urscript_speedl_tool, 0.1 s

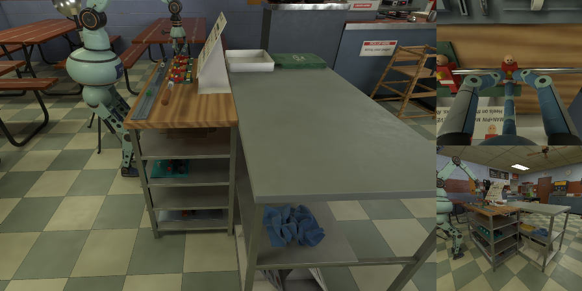R -249 391 1636, 0 100 1, 47 -1 88, 15, tips 0 -16 146, 13 8 146, -13 8 146. Base. Camera 1332, 0 56 83, 100 0 0

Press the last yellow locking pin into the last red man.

speedl(in_tool([-0.001, 0.000, 0.024, 0.00, 0.00, 0.00]), a=5)
rq_move(224)
set_thumb([0.000, 0.000, 0.000])
set_index([0.000, 0.000, 0.000])
set_middle([0.000, 0.000, 0.000])
set_base([0.000, 0.000, 0.00])
